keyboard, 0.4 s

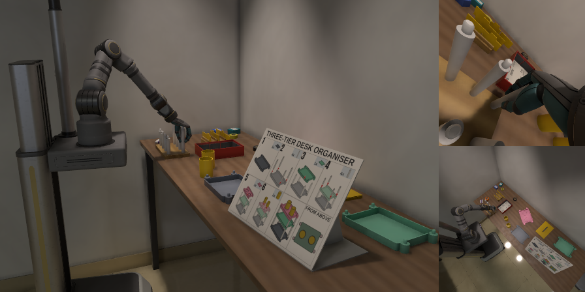R -180 502 1975, 0 100 0, 98 0 20, 11, tips 12 26 105, 18 51 106, 3 49 105. Base. Camera 580, 0 26 97, 100 2 0

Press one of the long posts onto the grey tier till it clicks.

> d9 r43 s11 i1 e1 l1 x11 thumb 1 1 0
